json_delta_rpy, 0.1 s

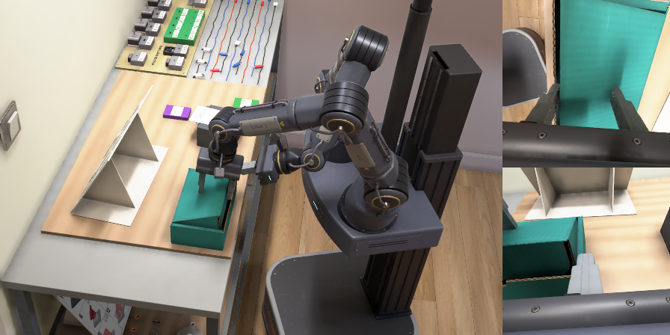R 396 -9 93, 87 -31 -39, -34 -94 0, 0. L 467 85 114, 9 -3 -99, 94 -34 10, 63. Base. Camera 697 1330 1330, -19 -72 -67, -98 20 6

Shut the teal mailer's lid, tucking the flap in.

{"right": {"position": {"x": 0.4, "y": -0.1, "z": -0.2}}, "left": {"position": {"x": -0.6, "y": 0.1, "z": -0.3}, "rotation": {"roll": -0.1, "pitch": -0.2, "yaw": 0.0}, "grip": 0.60}}
